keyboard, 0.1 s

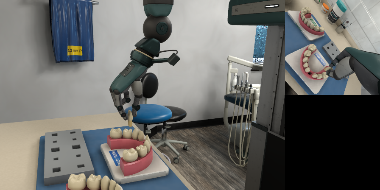R -34 217 668, 10 98 17, -88 17 -44, 2, tips 16 34 124, 17 58 126, 6 45 63. Base. Camera 1248, 0 24 97, 100 -1 0

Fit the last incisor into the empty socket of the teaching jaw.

> d11 f2 s2 q1 x2
